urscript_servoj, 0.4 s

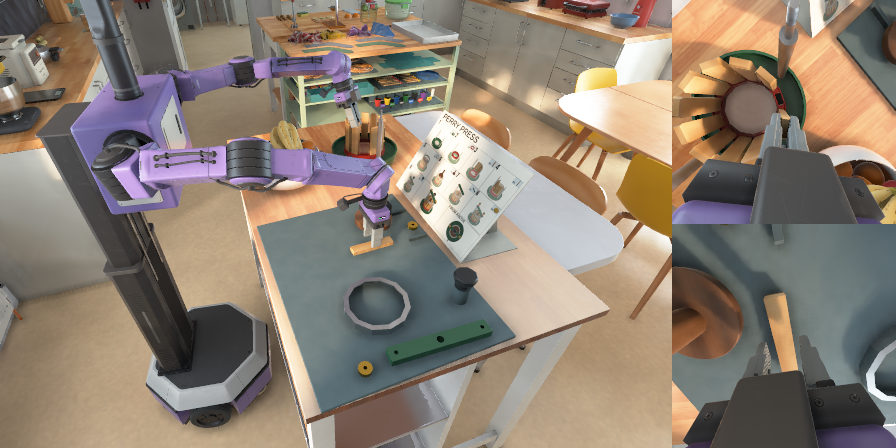R joints 103 21 44 58 -34 -76 34, 639 -232 948, 0 0 -100, 19 -98 0, 41. L joints 88 38 98 60 -60 -89 4, 694 251 1076, 27 -26 -93, -68 -73 0, 11. Torso joints 827. Base. Camera 401 -1021 1674, 13 76 -64, 98 -18 -1
servoj([1.7988, 0.3726, 0.7744, 1.0088, -0.5881, -1.3282, 0.5877]) # right
rq_move(144) # right
servoj([1.5424, 0.6589, 1.7108, 1.0428, -1.0503, -1.5602, 0.0755]) # left
rq_move(225) # left
set_torso([0.827])
set_base([0.000, 0.000, 0.0000])

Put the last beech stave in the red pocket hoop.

servoj([1.7342, 0.3653, 0.7983, 0.9755, -0.6295, -1.2997, 0.5784]) # right
servoj([1.5116, 0.6683, 1.6976, 1.0572, -1.0745, -1.5084, 0.0542]) # left
rq_move(255) # left
set_base([0.000, 0.000, -0.0002])
